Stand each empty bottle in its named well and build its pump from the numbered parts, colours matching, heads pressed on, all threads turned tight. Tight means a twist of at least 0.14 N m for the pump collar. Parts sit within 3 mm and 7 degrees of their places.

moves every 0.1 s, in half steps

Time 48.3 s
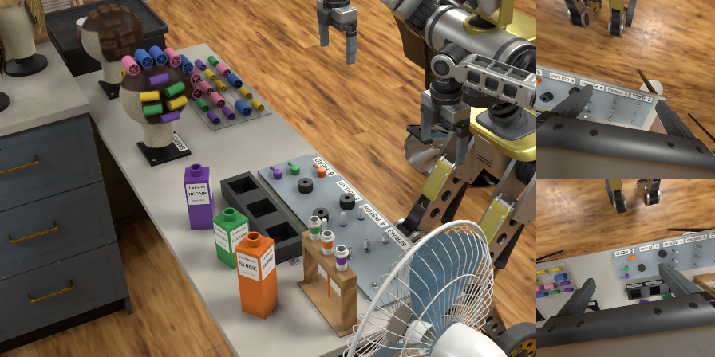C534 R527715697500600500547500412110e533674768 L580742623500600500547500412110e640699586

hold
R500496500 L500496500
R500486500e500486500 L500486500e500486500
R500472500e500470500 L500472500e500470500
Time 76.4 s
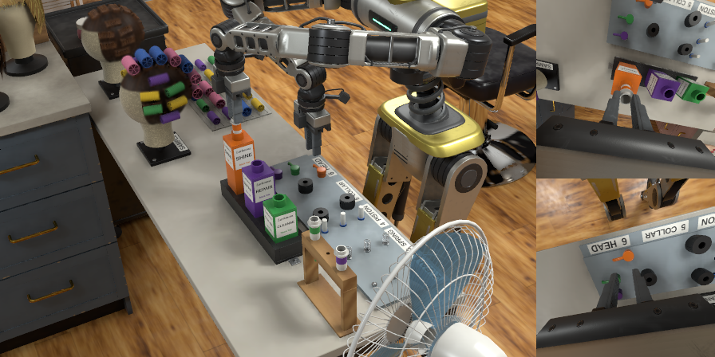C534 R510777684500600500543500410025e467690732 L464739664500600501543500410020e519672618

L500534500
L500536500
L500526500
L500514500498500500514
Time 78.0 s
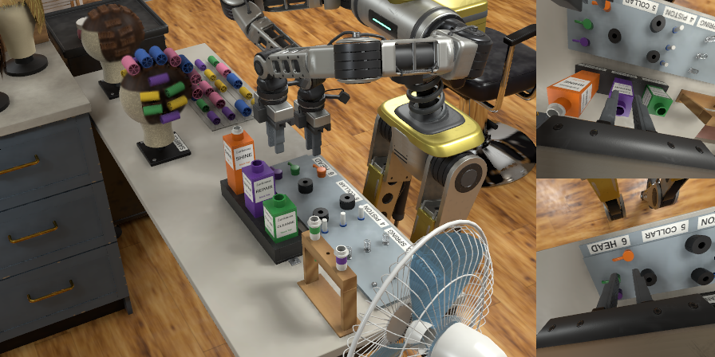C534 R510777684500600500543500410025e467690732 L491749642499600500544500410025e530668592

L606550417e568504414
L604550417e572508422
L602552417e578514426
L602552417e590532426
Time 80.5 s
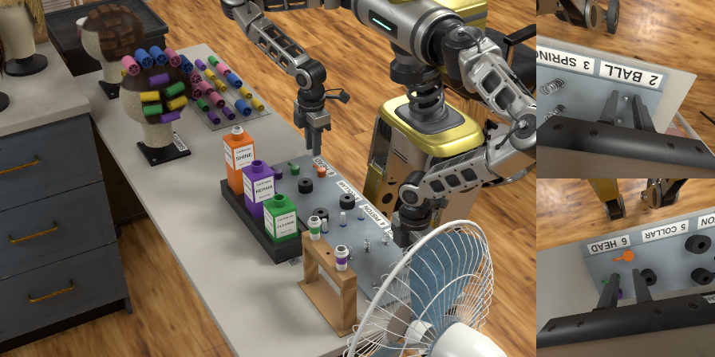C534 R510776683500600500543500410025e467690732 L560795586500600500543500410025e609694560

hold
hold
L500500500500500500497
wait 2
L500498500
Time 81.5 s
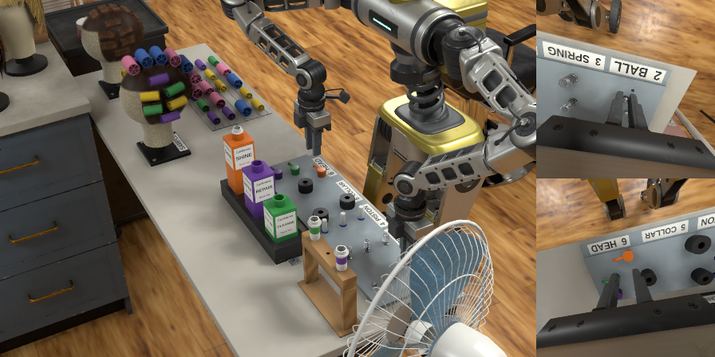C534 R510776683500600500543500410025e467690732 L556789589500600500544500410011e609694560

L420446566
L404440579
L396438583
L396440585
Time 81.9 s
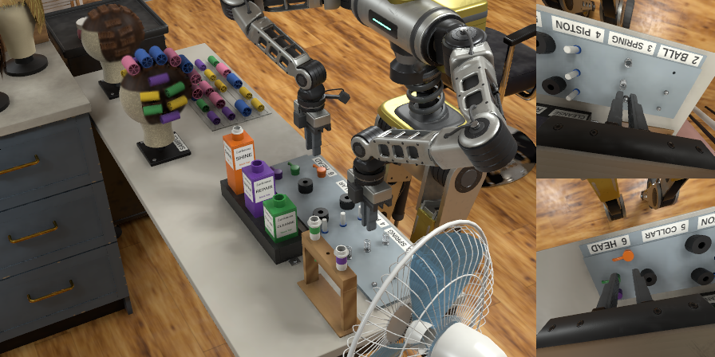C534 R510776683500600500543500410025e467690732 L535776606500600500543500410011e586696558

L396442585e359490524
L396442585
L394442587
L394442587
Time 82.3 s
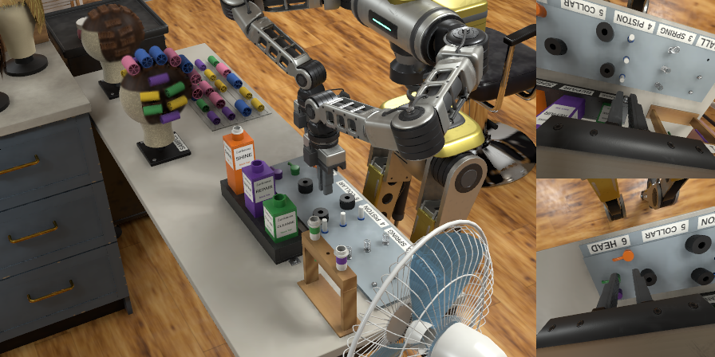C534 R510776683500600500543500410025e467690732 L512763625500600499544499410011e556693566

L396444587
L396444587
L396444587
L394444587
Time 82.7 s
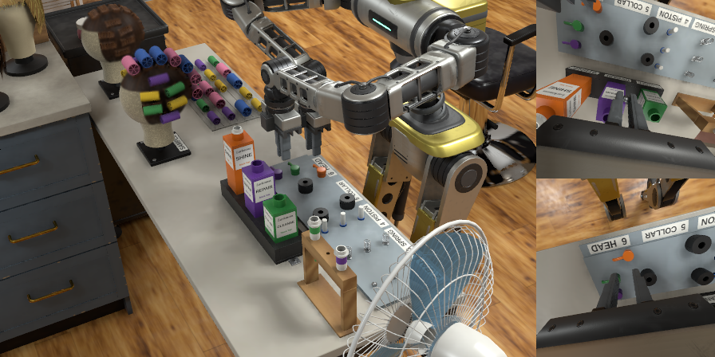C534 R510776683500600500543500410025e467690732 L489750644500600500544499410011e533689583

L394448587
L396452585
L410462572
L429474556
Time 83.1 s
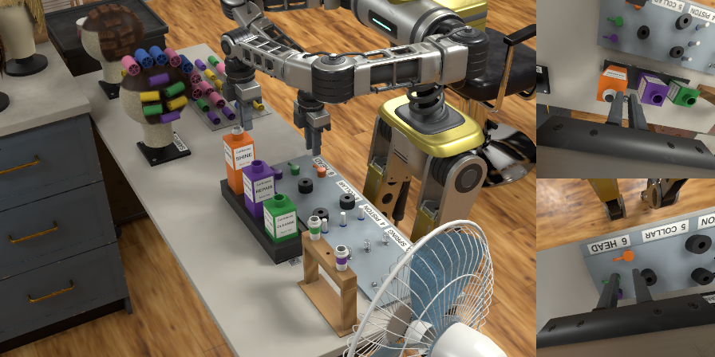C534 R510776684500600500543500410025e467690732 L469741661501600500544499410011e520685607

L455490533
L476504515
L490510502
L496508498
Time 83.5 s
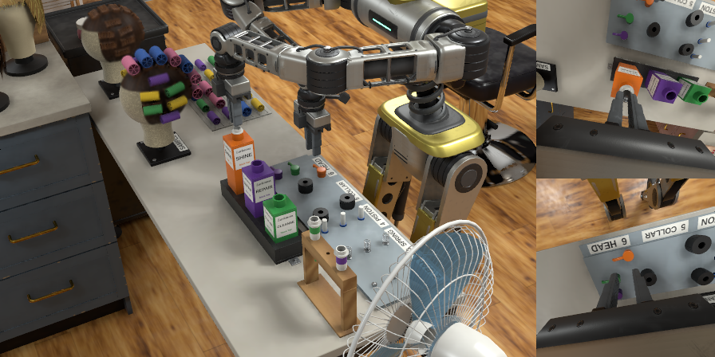C534 R510776683500600500543500410025e467690732 L464741664500600500543500410011e517685616

hold
hold
hold
L502508498
L502514498502498500500
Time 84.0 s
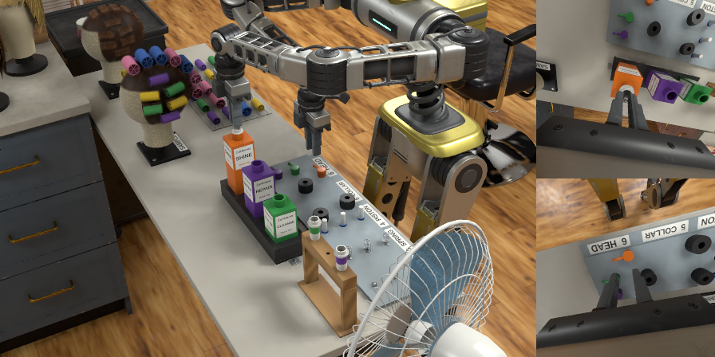C534 R510776684500600500543500410025e467690732 L464742664500600500543500410011e517685616

L500514498
L500508498500500500515
hold
hold
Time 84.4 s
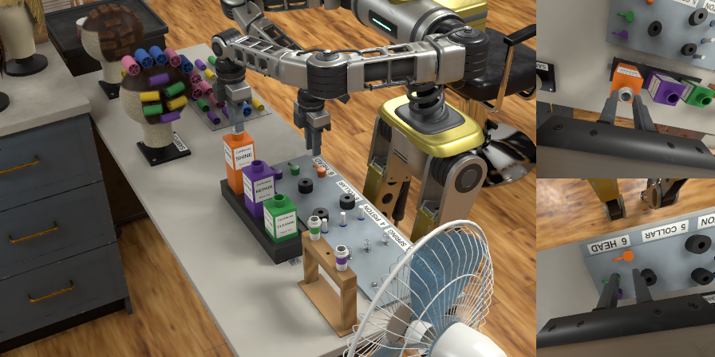C534 R510776684500600500543500410025e467690732 L464744664500600500544500410026e517687615

L500496500
L502492500
L506484496
L514480488
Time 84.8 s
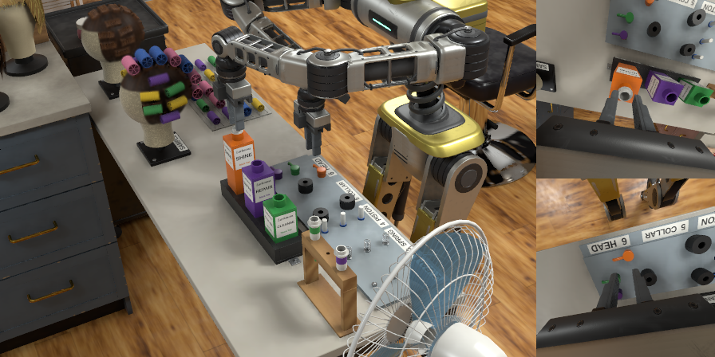C534 R510776684500600500543500410025e467690732 L464743664500600500544500410026e518686614

L541494467
L570514442500500500503
L590534426
L598548419e557514392
